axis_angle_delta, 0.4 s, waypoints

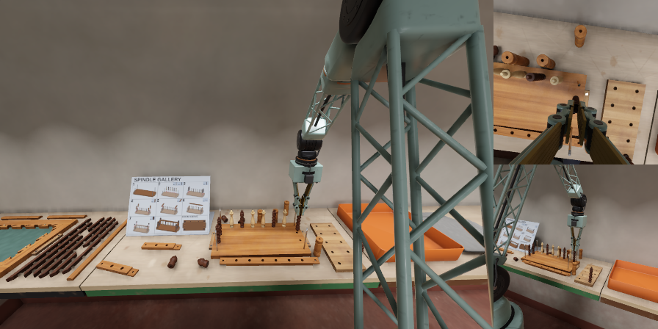R 600 -301 1006, 0 0 -100, -33 -94 0, 8. Base. Head -21 20. Camera 67 177 1482, 88 -34 -34, -36 -93 0

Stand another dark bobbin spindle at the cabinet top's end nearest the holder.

position: 0.0 0.0 -2.0; rotation: -0.63 0.76 0.15 0.1; gripper: 0.0
